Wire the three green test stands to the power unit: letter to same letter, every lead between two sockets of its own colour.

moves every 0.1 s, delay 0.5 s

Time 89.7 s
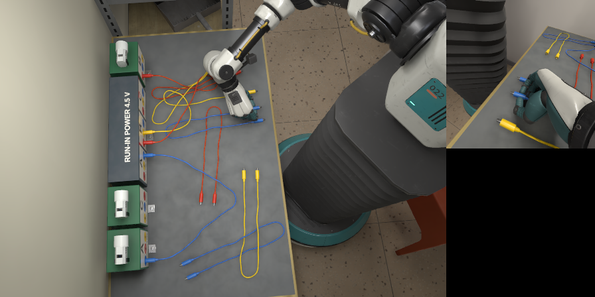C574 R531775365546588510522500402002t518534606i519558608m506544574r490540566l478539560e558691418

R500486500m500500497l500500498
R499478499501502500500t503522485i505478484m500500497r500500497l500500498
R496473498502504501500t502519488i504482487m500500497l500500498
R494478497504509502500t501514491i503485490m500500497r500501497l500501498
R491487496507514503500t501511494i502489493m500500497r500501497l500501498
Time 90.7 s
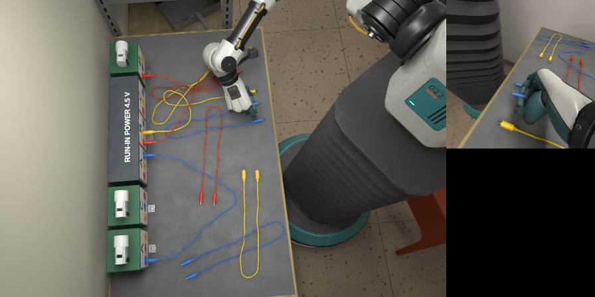C574 R529766365545589510510506401000t518536606i519556608m507544565r490541558l478540553e550674425

R489498494508519502500
R489497494508519501500
R489496494508519501500
R489496493508519501500
R490495494508519501500
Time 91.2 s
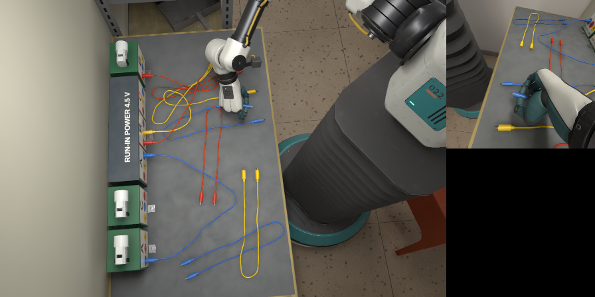C574 R523766363544589510481520404000t518536606i519556608m507545563r490542556l478542551e547668426

R490494494507520500500
R491493494507520500500
R490493493507520500500
R490491492507520500500
R489490492506520499500
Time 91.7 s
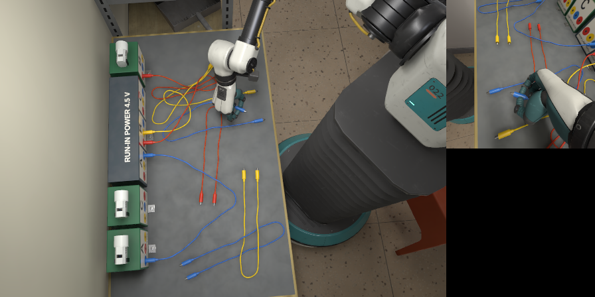C574 R517764360545589507449533421000t518536606i519556608m507545562r490543556l478542550e547666427

R488489492505520499500
R488489492503521498500
R487489493502521498500
R486489493502520498500
R485489494502520499500
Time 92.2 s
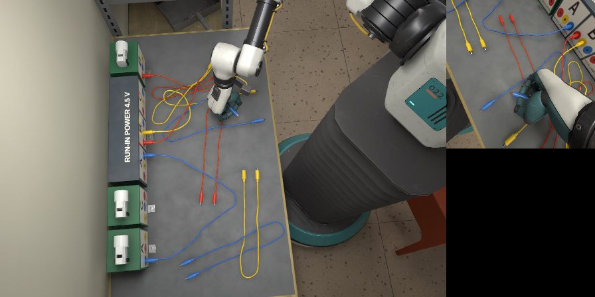C574 R512761358547588502428540444000t518536606i519556608m507545562r490543556l478542550e549668427

R485491494502520499500
R485494496501521500500
R485497496501521500500
R485498498501521501500
R484498497500520501500
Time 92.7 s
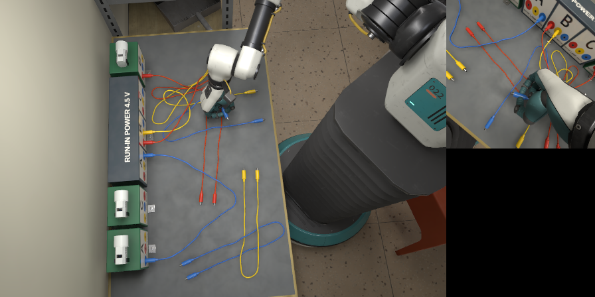C574 R504756354548587488414545477000t518536606i519556608m507545562r490543556l478542550e548671425

R483498498500520501500
R482498499500521501500
R482498499501521501500
R482498499501520501500
R482498498501520502500
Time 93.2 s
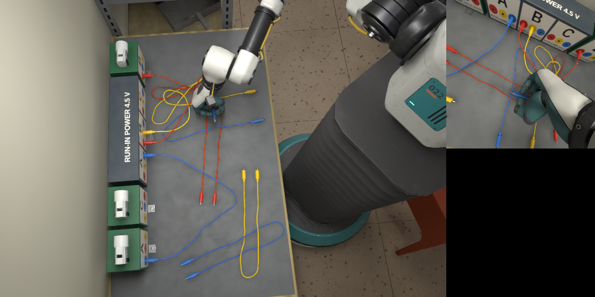C574 R496754352541587472411545510000t518536606i519556608m507545562r490543556l478542550e552680422

R482498498501521503500
R482499497501521503500
R483499496501520503500
R483499495501520503500
R482498495501521503500
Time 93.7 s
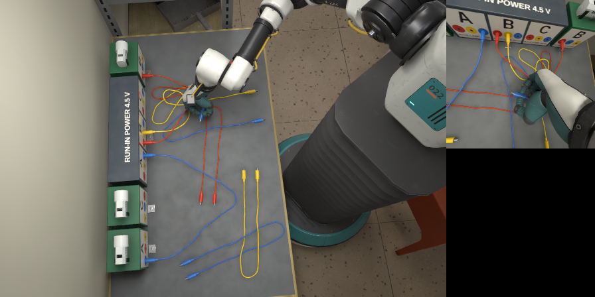C574 R487754352527588461419543540000t518536606i519556608m507545562r490543556l478542550e554692416

R481499496501521502500
R481500496501520502500
R480500497500520503500
R480500497500521503500
R480501498500521503500
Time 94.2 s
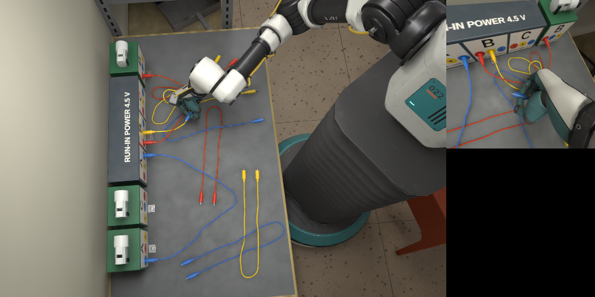C574 R477754350508589455437539567000t518536606i519556608m507545562r490543556l478542550e556704402

R480503497500521504500
R479505498501520504500
R479506499501520504500
R479506499501519504500
R480510499501517504500
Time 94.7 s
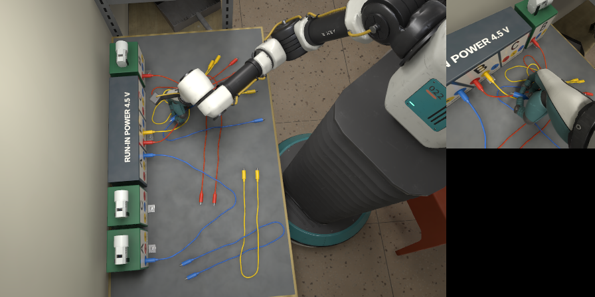C574 R466755349488589456463537585000t518536606i519556608m507545562r490543556l478542550e552711387

R482515499501512503500
R486518499500508502500
R491516499t502514492i503487491
R496510500t502513493i503487492r499501500
Rt502511494i502489493
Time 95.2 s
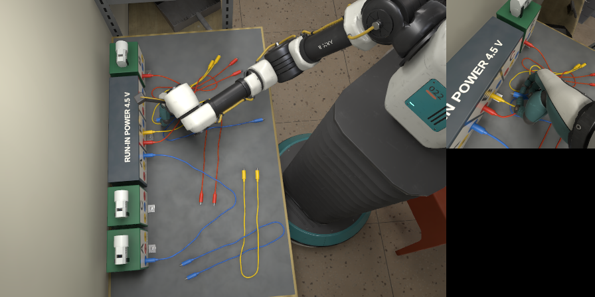C574 R454759349469588464491535593000t518536606i519556608m507545562r490543556l478542550e547713372

hold
hold
hold
hold
R501498500
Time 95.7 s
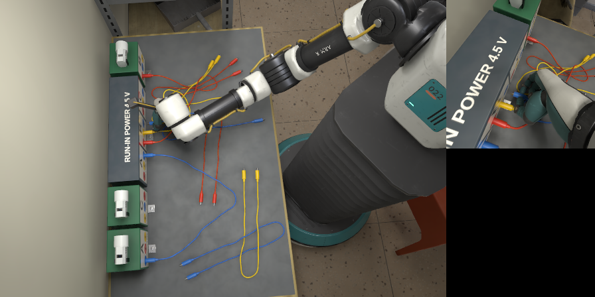C574 R449766349465588466497535594000t518536606i519556607m507545562r490543556l478542550e544712366

hold
hold
R498499502500504499500
R495500503500507498500
R494500501
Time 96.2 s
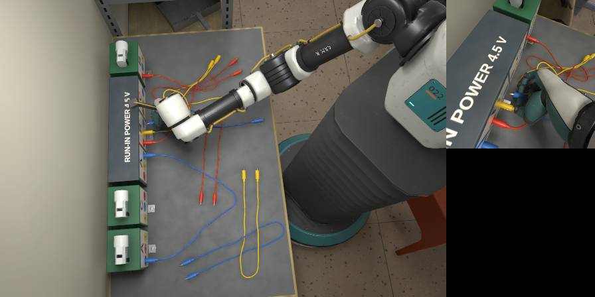C574 R449766349465588466497535594000t517535606i523556607m507545562r490543556l478542550e545713366

R495499499t504512493i498489493
R496498499
R496497499
R496496498t504513493i500488493
R495495497t504516491i500486491
Rt504518489i502484490
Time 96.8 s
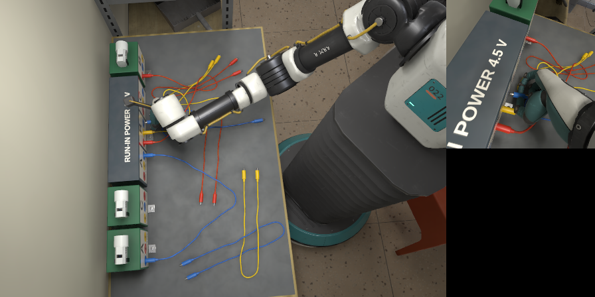C574 R447766350465588468503535594000t518535606i523556607m507545562r490543556l478542550e541711363

Rt504520487i504483488
Rt505523485i505480486
Rt505525483i505478484
hold
R498496500
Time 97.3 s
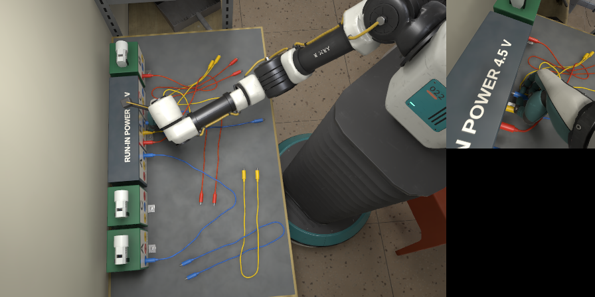C574 R446766349465588468503535594000t518536606i519556607m507545562r490543556l478542550e540710361

R495495500t505525482
R493494499
R492494498
R491494497
R489493497
